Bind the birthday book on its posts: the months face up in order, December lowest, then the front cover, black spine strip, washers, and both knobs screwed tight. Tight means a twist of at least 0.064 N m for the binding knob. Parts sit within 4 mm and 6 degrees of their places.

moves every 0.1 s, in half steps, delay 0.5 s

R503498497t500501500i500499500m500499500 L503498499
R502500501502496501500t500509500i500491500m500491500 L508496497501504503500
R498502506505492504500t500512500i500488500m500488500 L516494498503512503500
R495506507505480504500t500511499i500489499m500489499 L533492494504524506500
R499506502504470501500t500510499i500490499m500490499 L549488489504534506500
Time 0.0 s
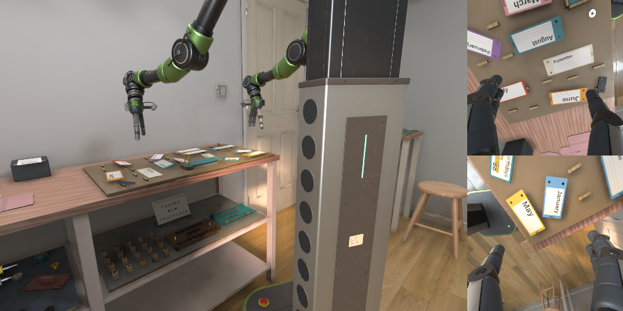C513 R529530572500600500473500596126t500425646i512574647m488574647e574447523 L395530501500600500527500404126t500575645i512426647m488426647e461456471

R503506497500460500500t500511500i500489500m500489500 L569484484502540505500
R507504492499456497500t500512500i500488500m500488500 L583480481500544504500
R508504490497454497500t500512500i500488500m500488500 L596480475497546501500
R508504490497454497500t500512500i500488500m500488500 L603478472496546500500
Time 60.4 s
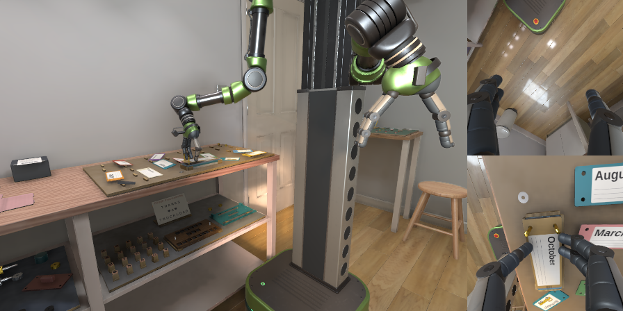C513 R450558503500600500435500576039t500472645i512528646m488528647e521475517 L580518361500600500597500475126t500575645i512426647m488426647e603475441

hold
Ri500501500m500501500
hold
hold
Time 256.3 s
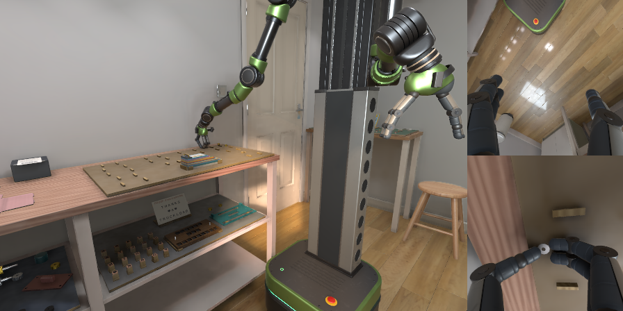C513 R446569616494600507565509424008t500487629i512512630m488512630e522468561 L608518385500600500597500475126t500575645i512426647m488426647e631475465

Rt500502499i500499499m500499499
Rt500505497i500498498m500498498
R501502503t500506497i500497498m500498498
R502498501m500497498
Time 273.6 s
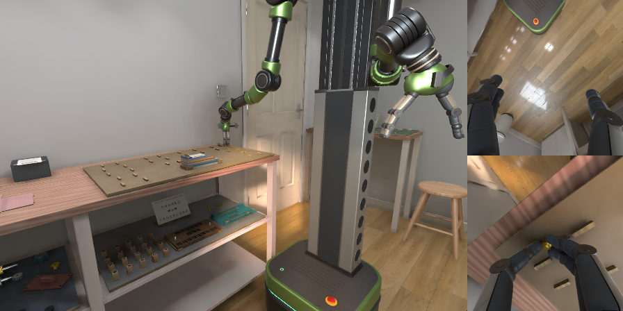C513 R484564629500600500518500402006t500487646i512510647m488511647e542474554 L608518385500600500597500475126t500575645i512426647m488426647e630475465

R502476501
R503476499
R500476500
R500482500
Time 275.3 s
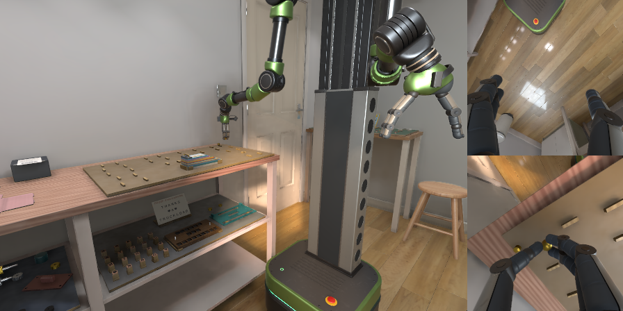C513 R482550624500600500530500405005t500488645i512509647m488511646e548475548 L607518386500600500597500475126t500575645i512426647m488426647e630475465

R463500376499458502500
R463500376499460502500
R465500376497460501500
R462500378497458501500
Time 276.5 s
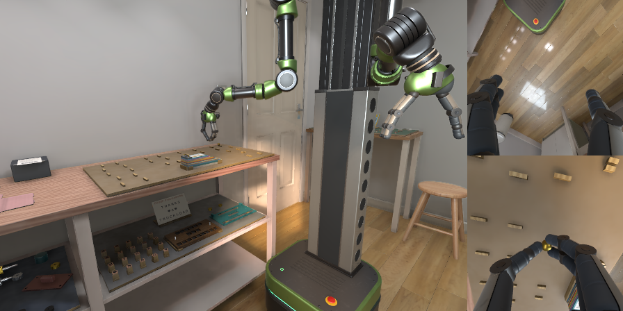C513 R462545561501600500587500451005t500488645i512509647m488511646e561475540 L608518385500600500597500475126t500575645i512426647m488426647e630475465

R463500376498458499500
R463498376497458501500
R462498378497460501500
R465498383497460501500
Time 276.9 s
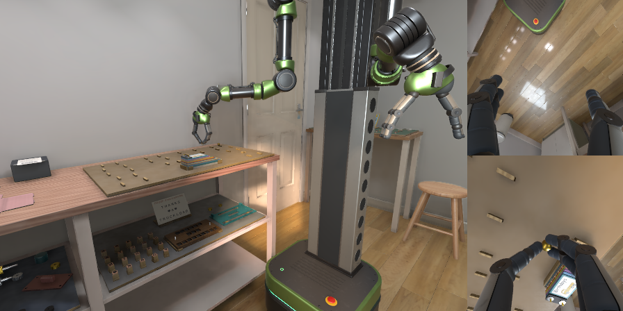C513 R455545540500600501597500474005t500488645i512509647m488511646e557476541 L608518385500600500597500475126t500575645i512426647m488426647e630475465

R468500391497462501500
R474504412498470499500
R482508437498478499500
R490510466
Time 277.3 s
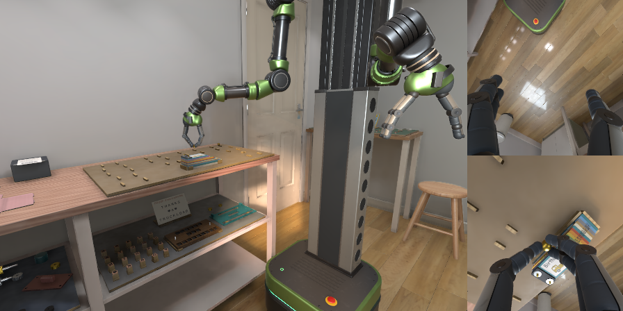C513 R448545518500600501600500499005t500488645i512509647m488511646e548475539 L607518385500600500597500475126t500575645i512426647m488426647e631475465

R497508486
R501506498
R502502501
hold
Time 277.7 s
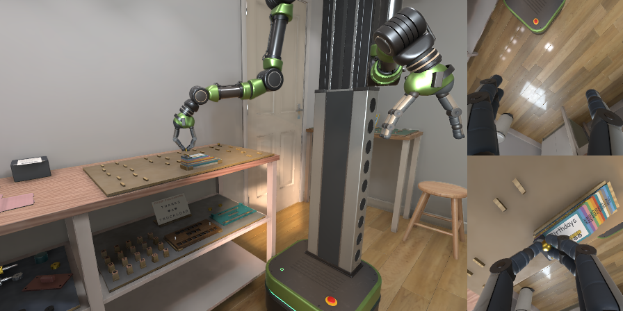C513 R443546502501600501598499518005t500488645i512509647m488511646e539474535 L608518385500600500597500475126t500575645i512426647m488426647e631475465

hold
hold
hold
hold
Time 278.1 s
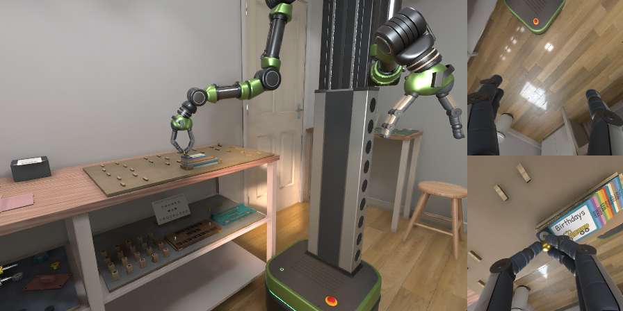C513 R442548500500600500598500520005t500488645i512509647m488511646e538474534 L608518385500600500597500475126t500575645i512426647m488426647e631475465

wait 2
R498500510
R495500517
R494502515
hold
R501502503
hold
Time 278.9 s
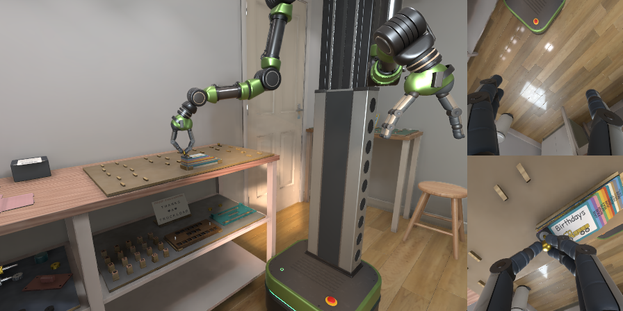C513 R442548500500600500598500520005t500488645i512509647m488511646e538474535 L608518385500600500597500475126t500575645i512426647m488426647e631475465

R502502501
R502504501
R502504501
R502504501
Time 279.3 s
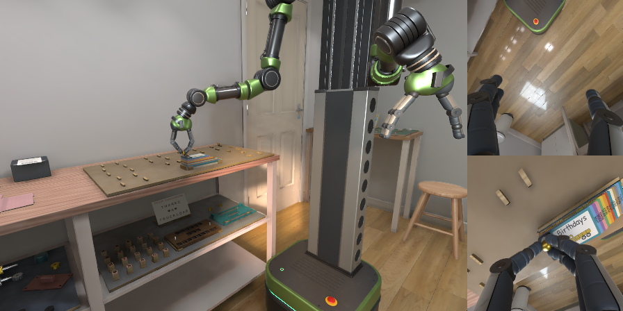C513 R441548502500600500598500520005t500488645i512509647m488511646e537474535 L608518385500600500597500475126t500575645i512426647m488426647e631475465

hold
hold
hold
R502500501499522502500
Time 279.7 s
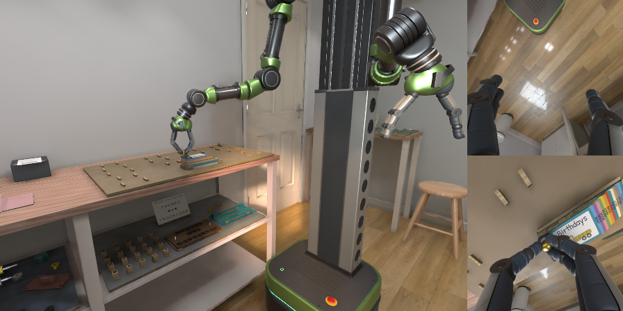C513 R441549502500600500598500520005t500488645i512509647m488510646e537474535 L608518385500600500597500475126t500575645i512426647m488426647e631475465

R501500503500546500500
R503500503500578500500
R503500503500602500500
R501500503502620501500
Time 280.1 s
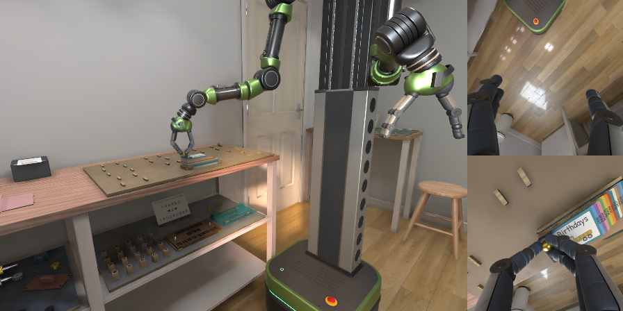C513 R441550502501600500598500520005t500488646i512509646m488510646e537474535 L608518385500600500597500475126t500575645i512426647m488426647e631475465

R501498503502628501500
R501498503502632501500i500493497m500494498
R504498501502634501500
R504498501502636501500
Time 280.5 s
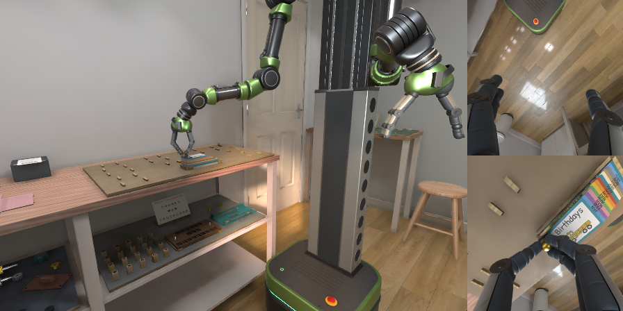C513 R441550502501600500599499490005t500487646i512508646m488510646e536473534 L608518385500600500597500475126t500575645i512426647m488426647e631475465

R504498501500636500500
R504498501500634500500
R502498501501634498500
R502498501501634498500
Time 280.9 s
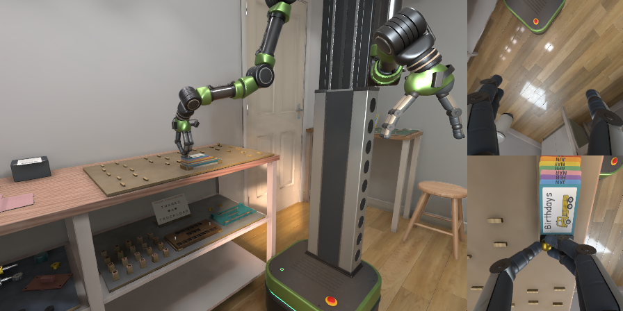C513 R442550503500600499557499418005t500487646i512508646m488510646e526470526 L608518385500600500597500475126t500575645i512426647m488426647e631475465

R503498499499634497500
R504498500498634499500
R504498500498636499500
R503498499498636499500
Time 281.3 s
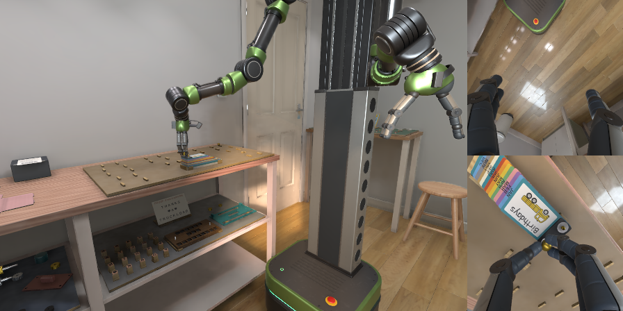C513 R442550503499600500480500402005t500487646i512508646m488510646e512463520 L608518385500600500597500475126t500575645i512426647m488426647e631475465

R503498499496636499500
R503498499496634499500
R503500499496634499500
R501500498496636500500
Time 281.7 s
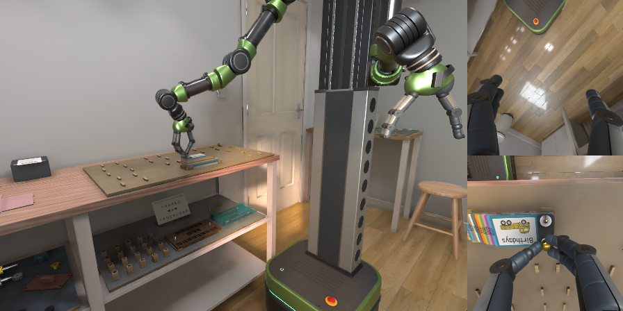C513 R442550502499600501416499446005t500488646i512508646m488510646e501456520 L607518385500600500597500475126t500575645i512426647m488426647e631475465

R501500498496636500500
R501498498497636501500
R501498498497636501500
R501498498497636501500
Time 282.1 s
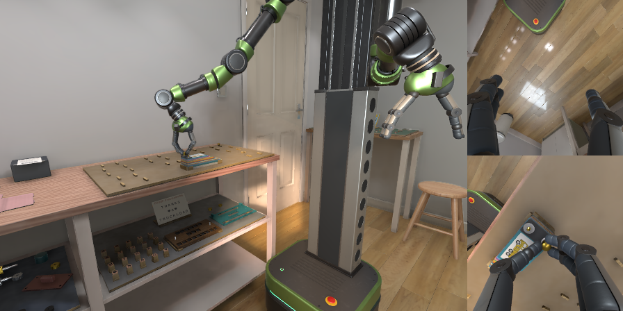C513 R442550502499600501403499523005t500488646i512509646m488510646e501457526 L608518385500600500597500475126t500575645i512426647m488426647e631475465

R501498498497636503500
R500500500497636503500
R500498500497636503500
R500498500497632503500
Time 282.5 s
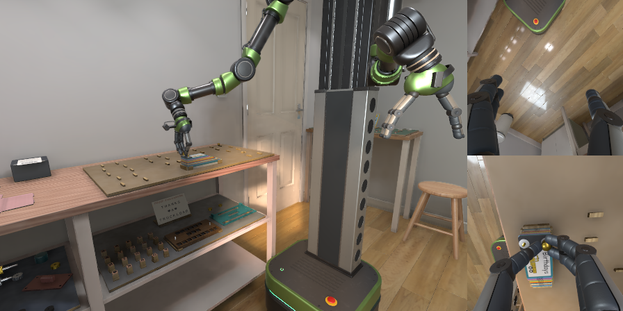C513 R442550502500600502449498586005t500488646i512509646m488510646e513465533 L608518385500600500597500475126t500575645i512426647m488426647e631475465

R500498500499628504500
R499498502499614504500
R500498500499594504500
R500498500498564506500
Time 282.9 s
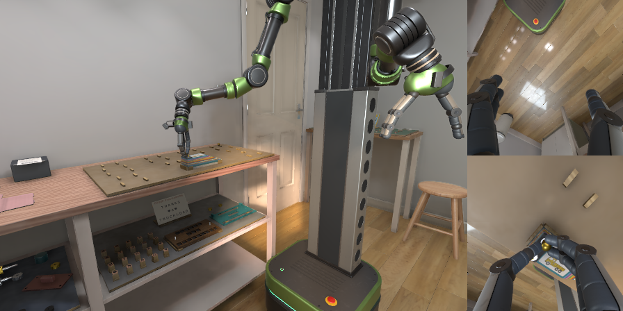C513 R442550502501600502527498596005t500487646i512509646m488510646e527471535 L608518385500600500597500475126t500575645i512426647m488426647e631475465

R500498500499534504500
hold
hold
hold
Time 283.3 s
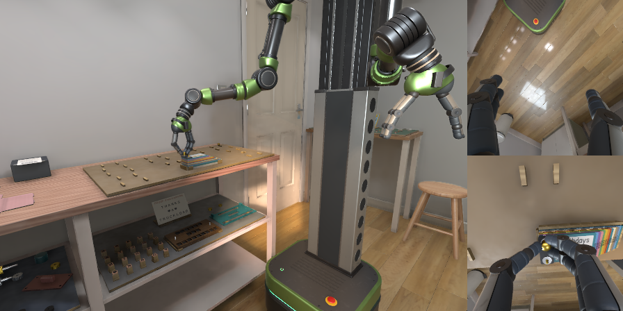C513 R442550502502600500582498557005t500487646i512508646m488510646e536473536 L608518385500600500597500475126t500575645i512426647m488426647e631475465

hold
Rt500504499i500497499m500497499
Rt500499500i500501500m500501500
Rt500498500i500501500m500501500
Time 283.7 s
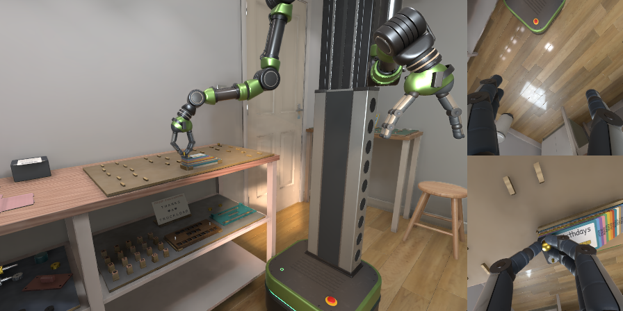C513 R441550502501600500590500544005t500488646i512509646m488510646e537474535 L608518385500600500597500475126t500575645i512426647m488426647e631475465

Rt500497500i500502500m500502500
Rt500497500i500502500m500502500
Rt500498500
Ri500502500m500502500
hold
R502496501500492500500
R502492501500476500500m500499500
R502492501500448500500
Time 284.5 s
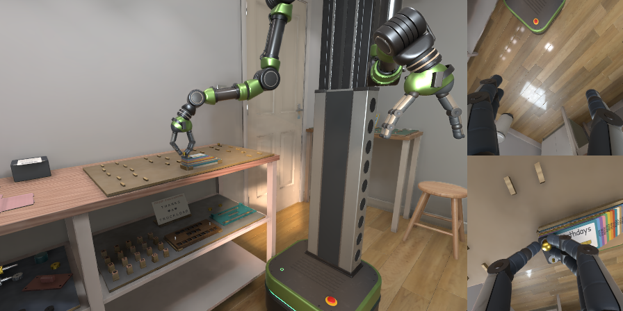C513 R441550502500600500590500544012t500484646i512512647m488514647e537474535 L608518385500600500597500475126t500575645i512426647m488426647e631475465

R503494499500420500500
R503496499499396502500i500501500
R503496499499380502500m500501500
R503498499497370501500
R500498500498364499500i500501500
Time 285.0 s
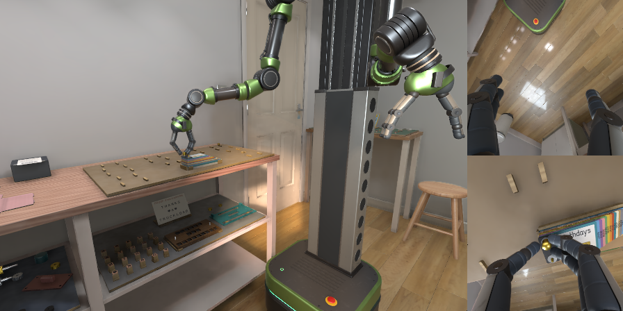C513 R441549502501600500583499555013t500483646i512513647m488514647e537474536 L608518385500600500597500475126t500575645i512426647m488426647e631475465

R502498501498362499500
R502496501498362499500
R504496501500364500500
R504496501500364500500
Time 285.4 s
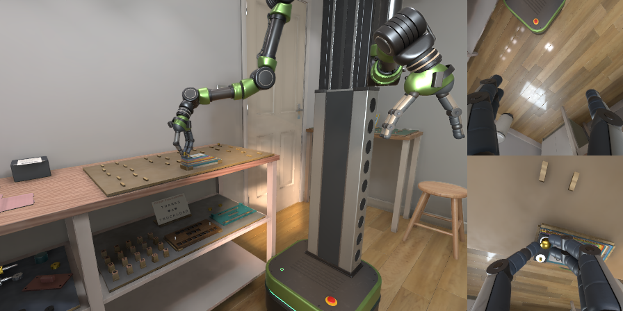C513 R442549502500600501531499595014t500483646i512514647m488514647e529472536 L608518385500600500597500475126t500575645i512426647m488426647e631475465

R504498501501364498500
R504498501501362498500
R504496501501362498500
R506496502501364498500
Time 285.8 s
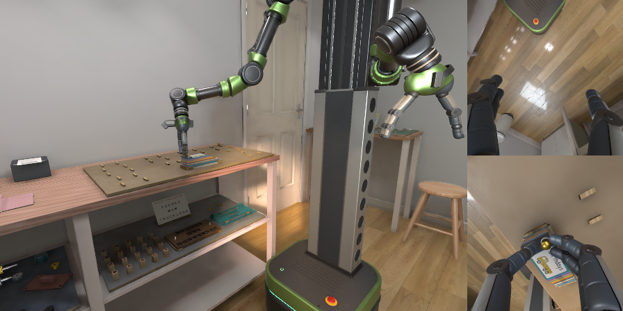C513 R442549502499600500451499587014t500483646i512515647m488515647e515466533 L607518385500600500597500475126t500575645i512426647m488426647e631475465

R503496503501364498500
R503496503500364500500
R501496503502362501500
R503498503502362501500
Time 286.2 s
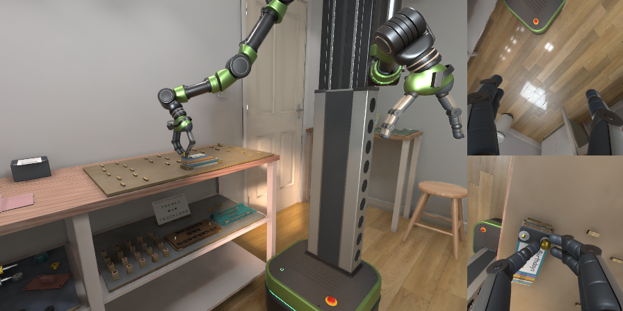C513 R442549502499600500403499523014t500483646i512515647m488515647e502458527 L607518385500600500597500475126t500575645i512426647m488426647e631475465

R501498503502364501500
R501498503502364501500
R501498503502364501500
R502498501502362501500
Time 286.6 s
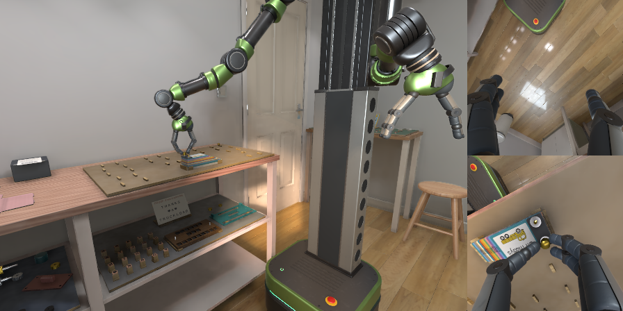C513 R442549502499600499417499445014t500483646i512515647m488515647e501456521 L607518385500600500597500475126t500575645i512426647m488426647e631475465

R502498501502362501500
R500498500502362501500
R499498502501364503500
R500498500499364502500
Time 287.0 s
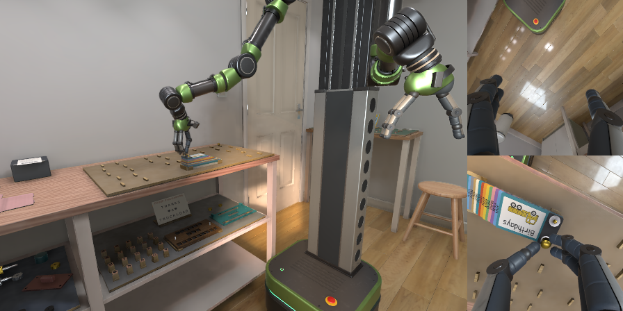C513 R442549503500600499473499404014t500483646i512515647m488515647e509461520 L608518385500600500597500475126t500575645i512426647m488426647e631475465

R502498501499366502500
R502498501499372502500
R502500501499382502500
R500502500499404502500
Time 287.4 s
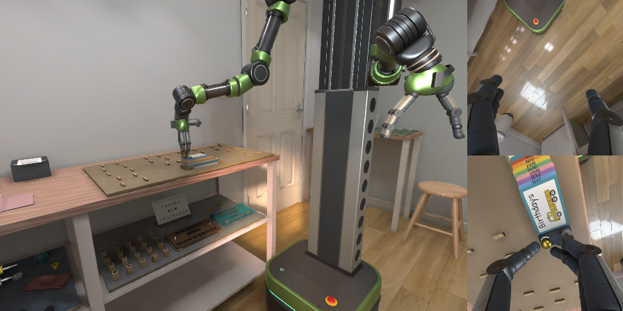C513 R441549502501600500562499421014t500483646i512515647m488515647e526470526 L608518385500600500597500475126t500575645i512426647m488426647e631475465

R497506501499428504500
R497504501499456502500
R499502502499478502500
hold
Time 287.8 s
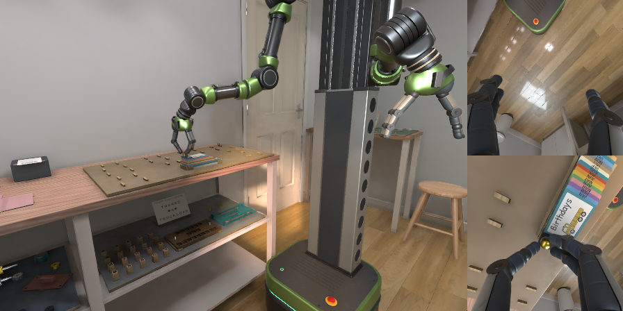C513 R442549502501600500598499479014t500483646i512515647m488515647e534473532 L608518385500600500597500475126t500575645i512426647m488426647e631475465

Rt500503500i500497500m500497500
Rt500506500i500495500m500495500
Ri500495500m500495500
Rt500506500i500499500m500499500
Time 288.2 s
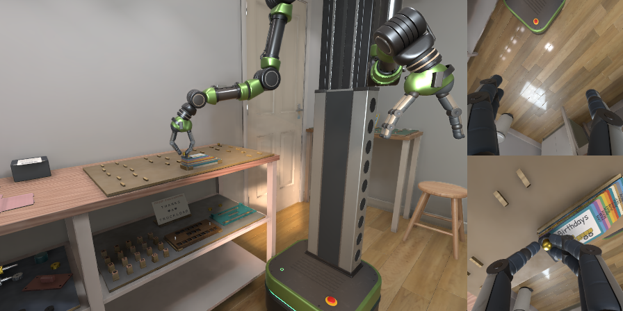C513 R441550502500600500598500520014t500483646i512515647m488515647e537474535 L608518385500600500597500475126t500575645i512426647m488426647e631475465

R502500501t500503499i500498499m500498499
Rt500506497i500495498m500495498
Rt500508496i500492497m500492497
Rt500508496i500492497
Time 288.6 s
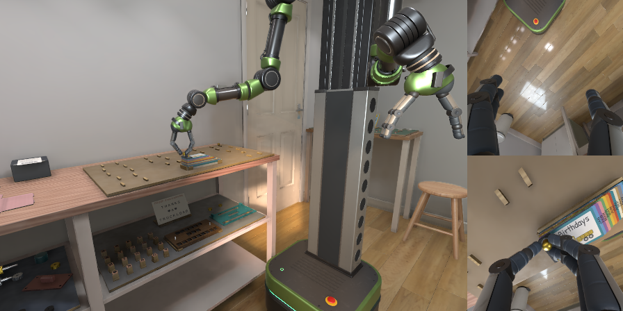C513 R441550502500600500598500521008t500487646i512512647m488512647e537474535 L608518385500600500597500475126t500575645i512426647m488426647e631475465

Rt500509496i500492497m500492497
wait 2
R504498501500522500500
R504498501500548500500
R503498503500580500500
R503500503500602500500
R501500503500620500500
R501498503500630500500
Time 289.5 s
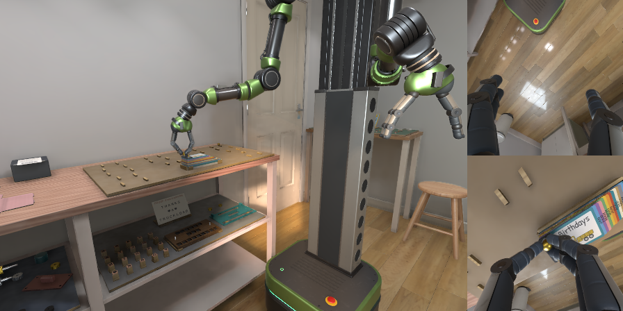C513 R441550502500600500598500521005t500489645i512511647m488511647e537474535 L608518385500600500597500475126t500575645i512426647m488426647e631475465

R501498503502634501500
R504498501502634501500
R504498501502636501500
R504498501502636501500
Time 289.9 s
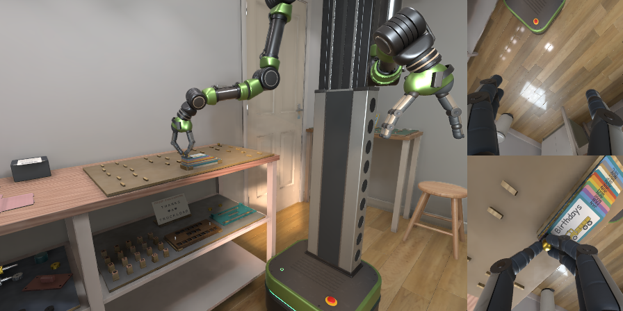C513 R441550502501600500596499473005t500488646i512510646m488510646e534473531 L607518385500600500597500475126t500575645i512426647m488426647e631475465

R504498501501636498500
R503498499501634498500
R503498499501634498500
R503498499501636498500
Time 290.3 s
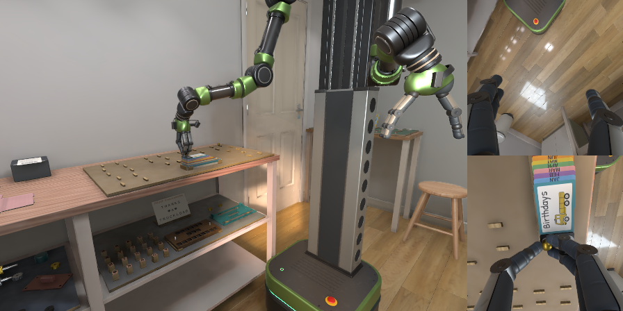C513 R442550503500600499557499418005t500488646i512510646m488510646e526470526 L608518385500600500597500475126t500575645i512426647m488426647e631475465

R504496500499636497500
R504496500499636497500
R503498499499636497500
R503498499499634497500
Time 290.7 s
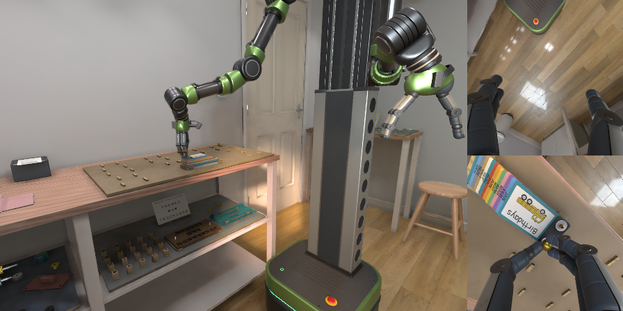C513 R442550503499600499471499404005t500488645i512510646m488510646e508461520 L608518385500600500597500475126t500575645i512426647m488426647e631475465

R503498499498634499500
R503498499498634499500i500495498m500494498
R500498500498634499500
R500498500498634499500
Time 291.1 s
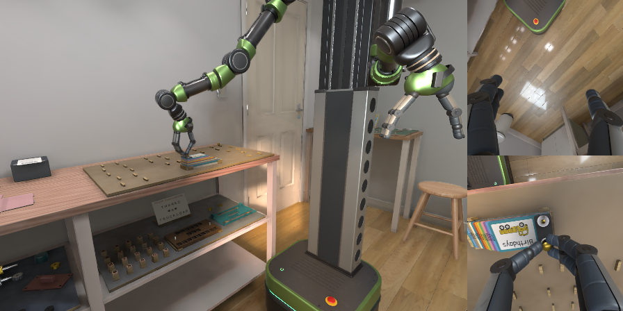C513 R442550502499600500416499446005t500488645i512510646m488510646e501456521 L608518385500600500597500475126t500575645i512426647m488426647e631475465

R500498500497636501500
R500498500497636501500
R500498500497636501500
R502498501497634501500
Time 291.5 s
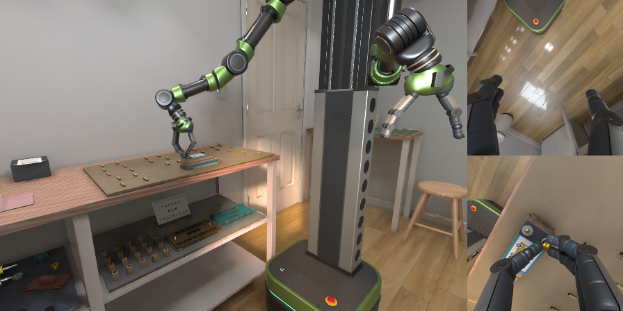C513 R442550502499600501406499533005t500488645i512510646m488511646e503459528 L608518385500600500597500475126t500575645i512426647m488426647e631475465

R502498501499634502500
R502498501499634502500
R499498502499630502500
R499498502499624504500
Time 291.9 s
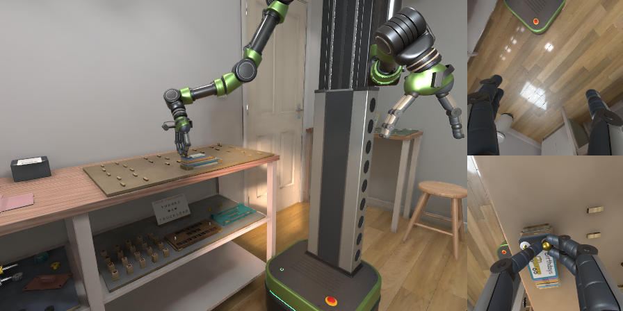C513 R442550502500600501459499591005t500488645i512510646m488511647e517467534 L608518385500600500597500475126t500575645i512426647m488426647e631475465

R501498503500610504500
R501498503500592504500
R502498501501566503500
R502498501501536503500
